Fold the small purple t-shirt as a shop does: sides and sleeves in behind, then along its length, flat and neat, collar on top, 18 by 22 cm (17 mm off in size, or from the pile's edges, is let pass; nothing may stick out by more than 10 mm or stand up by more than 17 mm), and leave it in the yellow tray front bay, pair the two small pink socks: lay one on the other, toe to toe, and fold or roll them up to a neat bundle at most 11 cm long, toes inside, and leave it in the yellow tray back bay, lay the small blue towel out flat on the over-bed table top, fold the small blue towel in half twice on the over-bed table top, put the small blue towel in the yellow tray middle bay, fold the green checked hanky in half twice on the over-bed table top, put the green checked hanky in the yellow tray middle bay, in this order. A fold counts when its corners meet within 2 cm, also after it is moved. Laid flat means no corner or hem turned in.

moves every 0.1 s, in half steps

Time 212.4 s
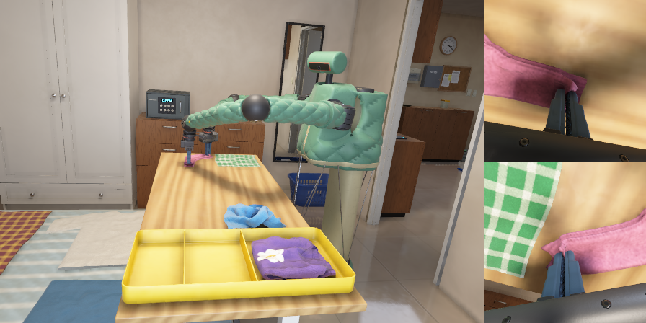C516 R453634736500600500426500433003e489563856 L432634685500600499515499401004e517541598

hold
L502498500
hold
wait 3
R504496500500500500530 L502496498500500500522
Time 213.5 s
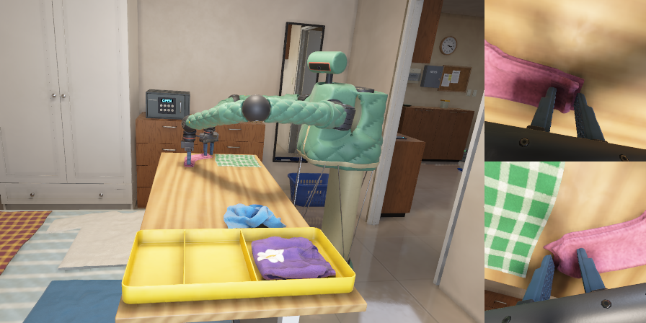C516 R454634737500600500426499433033e489563857 L432634684500600499516499401026e517541598

R517496510 L505496479
R522494515 L506496471
R522492517 L508494465
R520490516 L510492465
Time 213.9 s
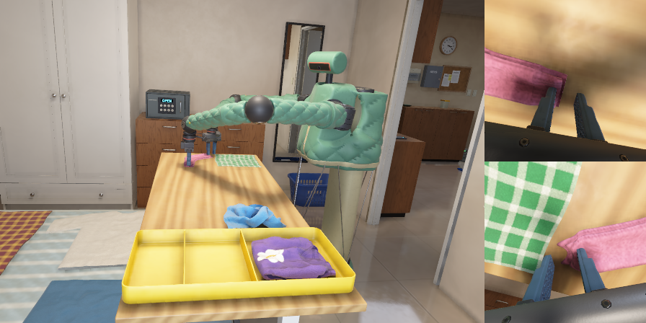C516 R458633740500600499426499433033e491563861 L433633678500600499516499401026e520541594

R516484512 L508486469
R506470503 L511466476e509488491
R495456495 L515446488e507476495
R488450487 L518432500e506476497
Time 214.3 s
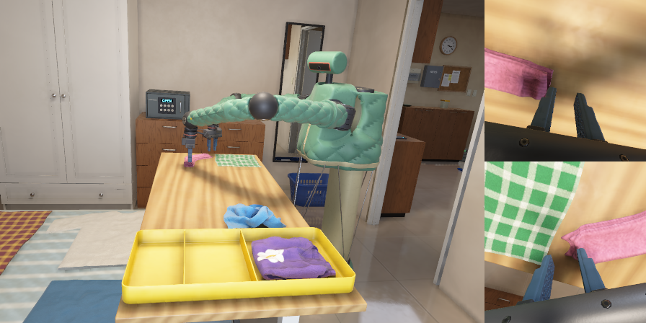C516 R458626740500600500426499433033e492561862 L435625674500600500516500401026e524537590

R486456482 L521432509e502480502
R488468485 L518442512e497480508
R493478495 L512458513
L507476509
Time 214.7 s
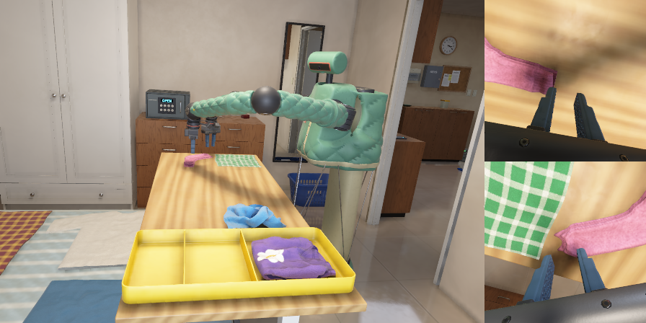C516 R455620738500600500426500433033e490558859 L438615676500600499515500401026e526531589

R502496500
hold
hold
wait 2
R502498500500500500503 L507494493
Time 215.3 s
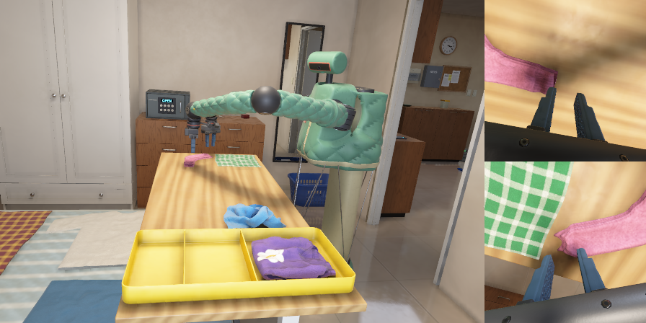C516 R455621738500600500426500433033e490558859 L439614677500600499515499401026e526531589

R502500500500502500500 L512490486
R502504498498502502500 L521484475
R504508498499502504500 L531480462
R504514498497504504500 L543474444
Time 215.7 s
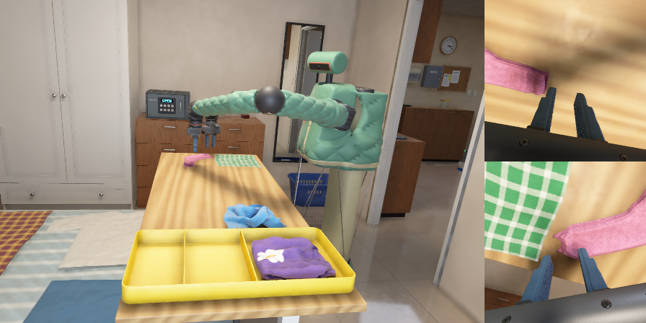C516 R455622738499600499425498434036e491558860 L443612671500600499516499401026e531530583

R501516496497504504500 L552470433e548498452
R501520496497504504500 L555474427e556496449
R501520496497504504500 L556482429e556502451
R502522500 L557488426e560506450
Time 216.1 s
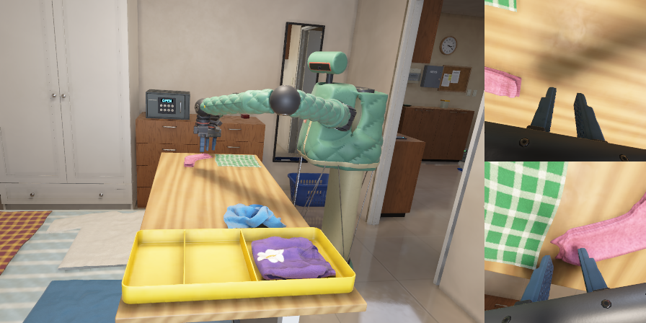C516 R455627737495600496423494437036e491561861 L454607656500600500515500401026e545528571

R502520500498502502500 L557490424e561512452
R502518500 L555494427e559516456
R500520500 L555494425e563512458
R502520502 L555494427e565512460
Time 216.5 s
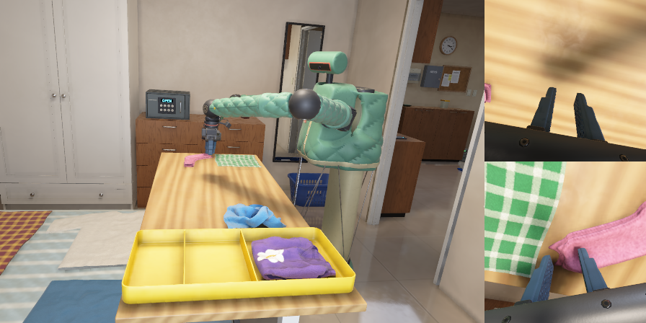C516 R455632737494600496422493437036e491564860 L466606639500600500516500401026e562530559

R502520502 L554494431e562516464
R502516502 L547496440e553516471
R500512502 L536496451e540516479
R500508504 L522496469e521508489
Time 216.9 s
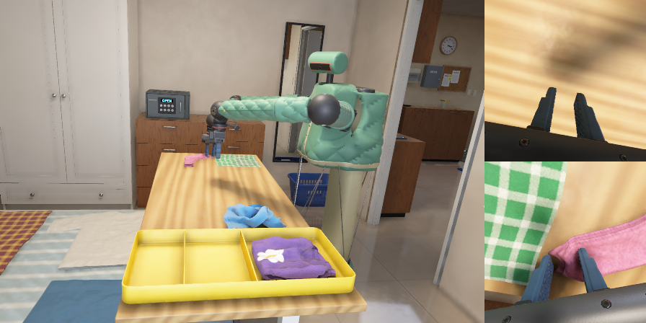C516 R456636737494600496422493437036e491566860 L475606626500600500515500401026e576533551

L516496482
R500500502
R500502502
hold
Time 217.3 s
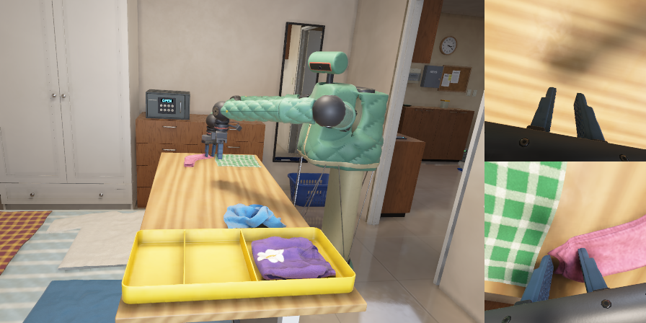C516 R455636737494600496423493437036e491566860 L477606623500600500515500401026e579533550

L502498502
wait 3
L500496504
hold
hold
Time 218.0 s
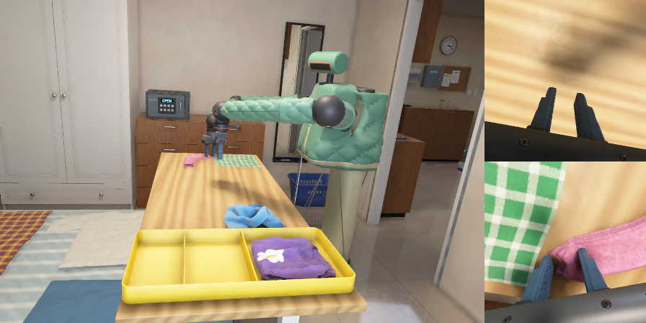C516 R455636737494600496423493437036e491566860 L477606623500600500515500401026e579533550

hold
R502500502500500500497
R500502502
hold
R502502502500500500497
